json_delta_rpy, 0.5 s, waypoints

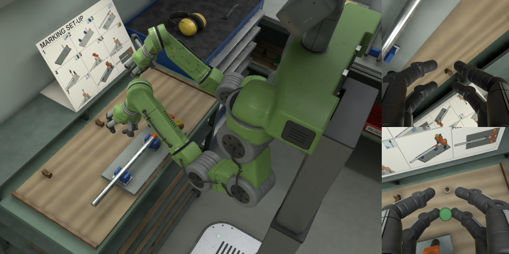R 662 -141 218, 47 -10 -88, -21 -98 -1, 28, tips 18 -22 146, 18 22 146, -18 15 148, -18 -16 148. L 552 114 186, 40 -6 -92, 69 68 25, 23, tips 18 19 147, 18 -20 146, -18 -20 146, -18 19 146. Base. Camera -74 878 1315, 28 -60 -75, -86 -51 10

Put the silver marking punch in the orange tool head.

{"right": {"position": {"x": -160.5, "y": 59.6, "z": 28.6}, "rotation": {"roll": -0.3, "pitch": 0.5, "yaw": 9.3}, "thumb": {"thumb_x": 0.5, "thumb_y": -0.3, "thumb_z": 0.2}, "index": {"index_x": 0.0, "index_y": -0.1, "index_z": 0.1}, "middle": {"middle_x": 0.0, "middle_y": -15.0, "middle_z": -5.7}, "ring": {"ring_x": 0.0, "ring_y": 16.6, "ring_z": -6.7}}, "left": {"position": {"x": -0.2, "y": 0.1, "z": 0.2}, "thumb": {"thumb_x": 0.0, "thumb_y": 0.6, "thumb_z": 0.0}, "index": {"index_x": 0.0, "index_y": 0.1, "index_z": 0.0}, "middle": {"middle_x": 0.0, "middle_y": 0.3, "middle_z": -0.1}, "ring": {"ring_x": 0.0, "ring_y": 0.3, "ring_z": -0.4}}}
